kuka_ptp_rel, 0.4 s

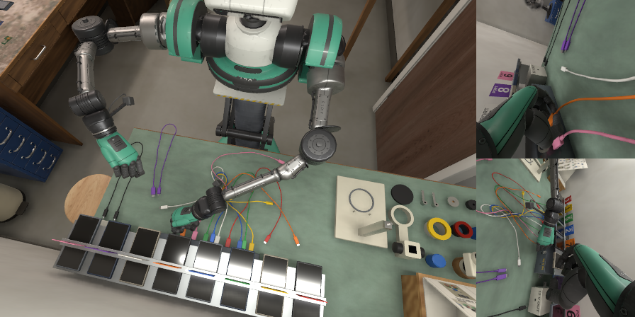R joints 57 83 -42 119 94 -58 -40, 477 -285 237, 34 -16 -93, 42 91 0, 12, tips 17 28 106, 17 66 108, 6 43 74, -10 41 66, -21 39 60. L joints 79 10 -97 67 74 -27 -38, 587 -126 32, 51 -3 -86, 1 100 -3, 0, tips 19 -38 106, 19 -57 107, 6 -44 75, -10 -40 66, -21 -39 60. Torso joints 263. Base. Camera 672 90 909, -41 -9 -91, -20 98 0

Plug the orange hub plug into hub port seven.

R: PTP_REL {A1 0.02, A2 -0.12, A3 -0.01, A4 -0.06, A5 -0.08, A6 -0.07, A7 0.03}
R: GRIP(11.9)
L: PTP_REL {A1 -0.02, A2 -0.03, A3 0.02, A4 -0.10, A5 0.15, A6 0.01, A7 -0.17}
L: GRIP(4.2)
L: SET_thumb({thumb_x -2.4, thumb_y 3.5, thumb_z 0.3})
L: SET_index({index_x -1.5, index_y -3.7, index_z 1.0})
